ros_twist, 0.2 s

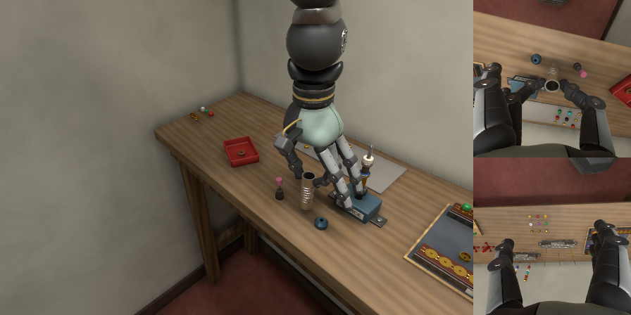R 476 -467 256, 0 0 -100, 0 100 0, 126, tips 0 -75 145, 23 74 147, 0 74 147, -23 74 147. L 560 99 87, 1 -4 -100, -7 100 -4, 19, tips 0 20 145, 23 -84 143, 0 -17 146, -23 -80 144. Base. Camera 220 -122 442, 50 61 -61, 74 -67 -7

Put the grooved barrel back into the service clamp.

right_twist: {linear: {x: 0.000, y: 0.000, z: 0.000}, angular: {x: 0.00, y: 0.00, z: 0.00}}
right_gripper: {position: 0.126}
right_thumb: {thumb_x: 0.000, thumb_y: 0.000, thumb_z: 0.000}
right_index: {index_x: 0.000, index_y: 0.000, index_z: 0.000}
right_middle: {middle_x: 0.000, middle_y: 0.000, middle_z: 0.000}
right_ring: {ring_x: 0.000, ring_y: 0.000, ring_z: 0.000}
left_twist: {linear: {x: 0.015, y: -0.016, z: 0.094}, angular: {x: 0.00, y: 0.00, z: 0.00}}
left_gripper: {position: 0.004}
left_thumb: {thumb_x: 0.000, thumb_y: 0.000, thumb_z: 0.000}
left_index: {index_x: 0.000, index_y: 0.000, index_z: 0.000}
left_middle: {middle_x: 0.000, middle_y: 0.000, middle_z: 0.000}
left_ring: {ring_x: 0.000, ring_y: 0.000, ring_z: 0.000}
cmd_vel: {linear: {x: 0.000, y: 0.000}, angular: {z: 0.00}}
